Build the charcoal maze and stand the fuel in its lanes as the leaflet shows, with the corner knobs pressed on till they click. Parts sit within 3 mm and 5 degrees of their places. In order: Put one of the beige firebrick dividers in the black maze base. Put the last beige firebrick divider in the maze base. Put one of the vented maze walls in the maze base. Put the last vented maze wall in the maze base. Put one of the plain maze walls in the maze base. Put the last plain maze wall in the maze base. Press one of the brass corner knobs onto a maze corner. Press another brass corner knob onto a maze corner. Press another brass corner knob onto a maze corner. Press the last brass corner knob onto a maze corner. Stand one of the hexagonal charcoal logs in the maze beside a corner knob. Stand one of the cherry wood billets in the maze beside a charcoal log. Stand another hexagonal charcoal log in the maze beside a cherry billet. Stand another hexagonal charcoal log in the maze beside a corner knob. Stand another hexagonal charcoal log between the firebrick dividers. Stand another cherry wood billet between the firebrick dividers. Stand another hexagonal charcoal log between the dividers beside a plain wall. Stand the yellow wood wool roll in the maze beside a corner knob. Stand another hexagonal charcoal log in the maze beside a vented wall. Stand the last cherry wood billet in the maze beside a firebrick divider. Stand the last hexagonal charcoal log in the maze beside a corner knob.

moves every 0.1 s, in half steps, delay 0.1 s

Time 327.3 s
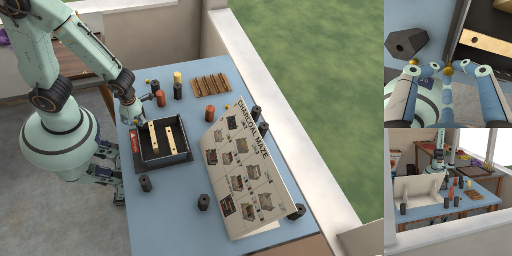C557 R444711400502600503499503400016t500484646i514509646m486506646e390582410

Rt500494500i505502500m495504500
R500500500501500502500i504501501m495504501
Rm497503501
R500498500t500498501m499502501
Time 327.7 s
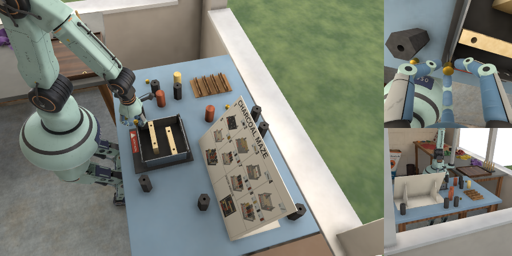C557 R444711400501600504499504400028t500478646i519511646m481510646e390582410

R500484500
R501468502
R500448509500496500500
R499438522500488500500
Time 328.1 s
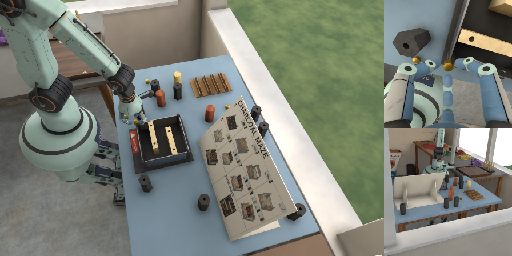C557 R444706400501600504499504400030t500477647i520511646m480511647e387581411

R502452552499472498500
R505478579497458499500
R505500594498448501500
R507510602500444500500
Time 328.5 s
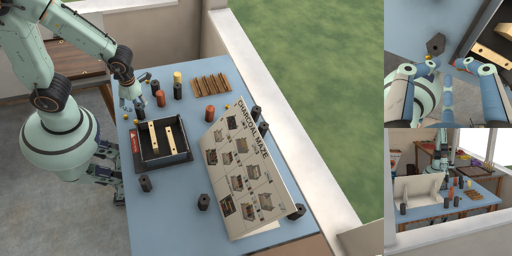C557 R445698413502600502523502403030t500477647i520511646m480511647e377580411

R505514603500444500500
R503514604500444500500
R504514606503444501500
R504516606503442501500
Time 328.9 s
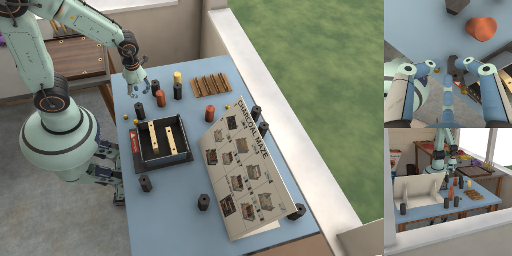C557 R446700435501600501560500420030t500477647i520511646m480511647e384581410

R506516605502442499500
R506516605500442500500
R503518604501444502500
R504522601501446502500
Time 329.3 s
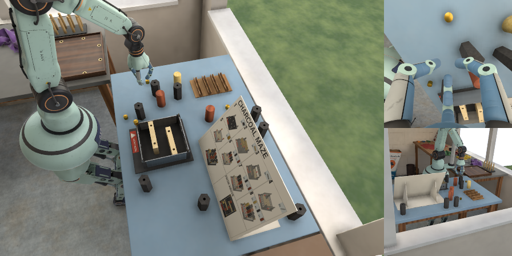C557 R447703458500600500588500452030t500477647i520511646m480511647e394583416

R503540584503454501500
R502558563503464501500
R501558537502480499500
R500546515502492499500
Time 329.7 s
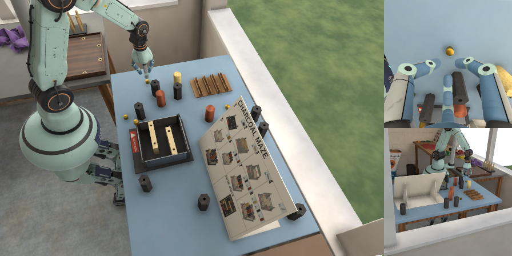C557 R447712474499600499598500481030t500477647i520511646m480511647e404588428

R499526503
hold
hold
hold
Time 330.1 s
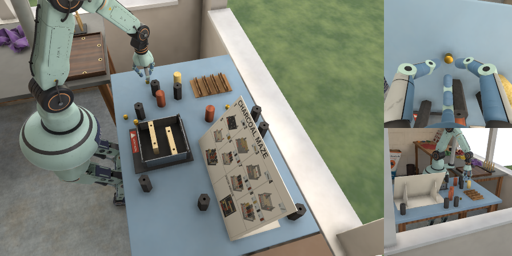C557 R447717475500600500598500483030t500477647i520511646m480511647e408591432

R502510499
R502522499
R502534499
R502540499500498500500
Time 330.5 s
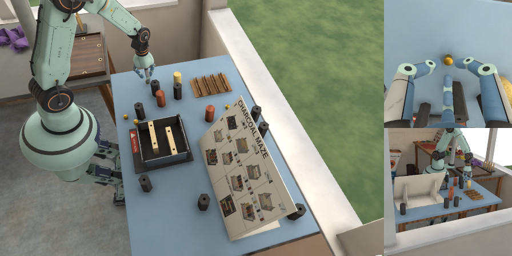C557 R448720475500600500598500483030t500477647i520511646m480511647e409592433

R500536500
R500528500
hold
R500504500
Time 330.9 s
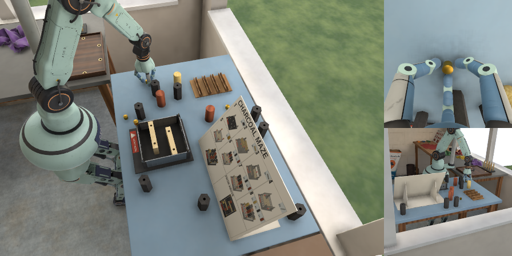C557 R448727475500600500599500483030t500477647i520511646m480511646e413595436

hold
Rt500506500i496498500m504498500
hold
Rt500506500i496498500m504498500
Rt500501500i499500500m501499500
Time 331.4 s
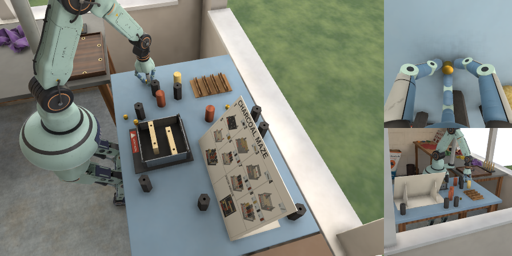C557 R448727475500600500599500483024t500481647i517510646m482510647e413595437

Rt500505498i494497498m506496498
Rt500510496i489494495m511493495
R500500500t500512495i487492493m513492493
R500484500
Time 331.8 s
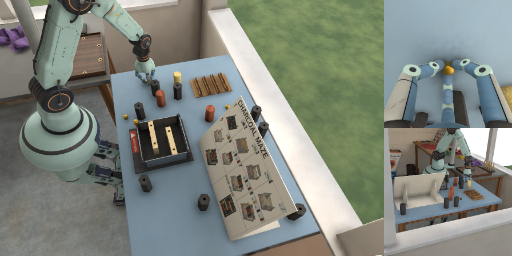C557 R448727475500600500599500483015t500485646i514509646m487507646e413595437

R500466500m511494494
R501438497t500509496
R501418488
R501414469
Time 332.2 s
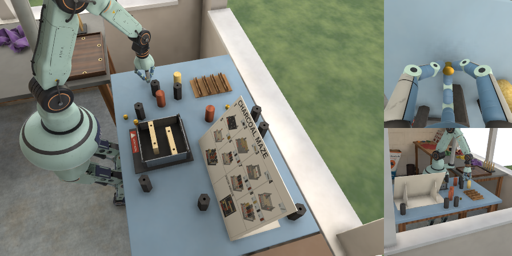C557 R448720474500600500599500483014t500485646i513508645m487507645e409592433

R505422447500498500500
R507444422
R505470405498496501500
R505488399
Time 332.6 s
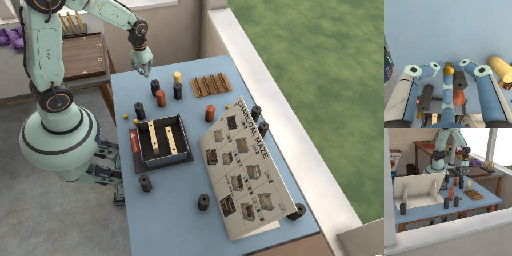C557 R449704463500600501599500485014t500485646i513508645m487507645e398585421

R508496397498496501500
R508500396498496501500
R508500396498496501500t500508496i490492494m510495495
R507500394
